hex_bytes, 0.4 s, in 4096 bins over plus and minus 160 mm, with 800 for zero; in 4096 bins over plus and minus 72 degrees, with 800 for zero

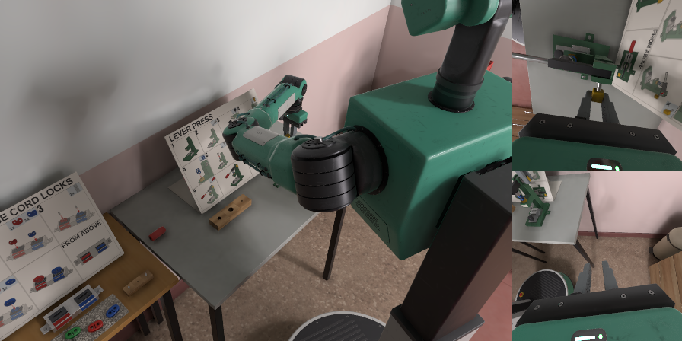R 664 876 1209, -59 74 31, 47 0 88, 21. L 132 929 1200, 0 100 0, -74 0 67, 19. Base. Camera 1081, 0 68 74, 100 -1 0

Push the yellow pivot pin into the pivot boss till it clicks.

7FC807803800800800CDF920807800800800800E9D8037FC7FE
